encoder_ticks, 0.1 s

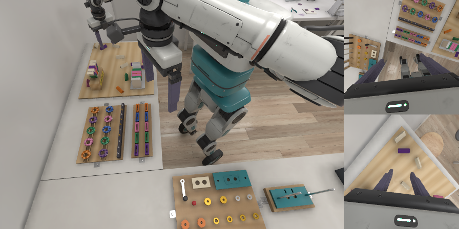R joints 115 80 -122 85 -92 82 -97, 423 -578 934, 2 -12 -99, -98 -19 0, 62. L joints 127 30 -99 93 -58 98 -117, 422 123 1168, 0 0 -100, 0 -100 0, 128. Torso joints 384. Base. Camera 569 419 1532, -30 -47 -83, -86 52 2
3353,2956,655,3011,998,2976,947,62,3492,2390,924,3111,1391,3165,719,128,384,0,0,2048

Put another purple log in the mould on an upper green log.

3291,2911,664,2817,1099,2940,718,62,3492,2390,923,3111,1391,3165,719,128,384,0,0,2048
